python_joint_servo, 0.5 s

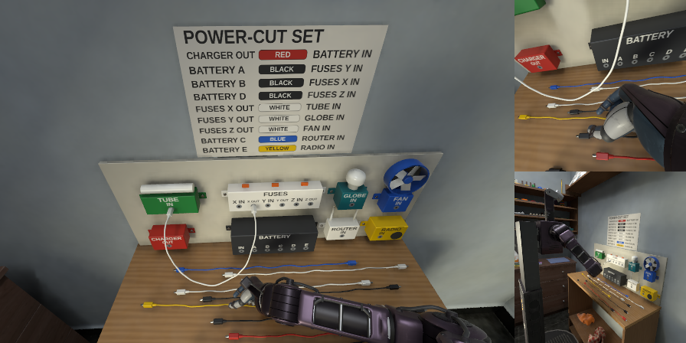R joints 31 38 -72 112 17 -53 120, 418 7 889, -1 74 -67, 86 -33 -38, 12, tips 13 22 104, 13 57 106, 5 37 62, -9 34 55, -18 33 50. Torso joints 783. Base. Head -8 38. Camera 136 -14 1518, 78 -11 -61, -14 -99 0
arm.servo_j([0.548, 0.660, -1.253, 1.947, 0.304, -0.923, 2.095])
arm.gripper.move(0.012)
arm.move_thumb(0.013, 0.022, 0.104)
arm.move_index(0.013, 0.057, 0.106)
arm.move_middle(0.005, 0.037, 0.062)
arm.move_ring(-0.009, 0.034, 0.055)
arm.move_little(-0.018, 0.033, 0.050)
torso.move(0.783)
base.move(0.000, 0.000, 0.000)
head.move(-0.136, 0.656)

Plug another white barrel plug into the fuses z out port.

arm.servo_j([0.701, 0.542, -1.394, 1.587, 0.181, -0.707, 1.778])
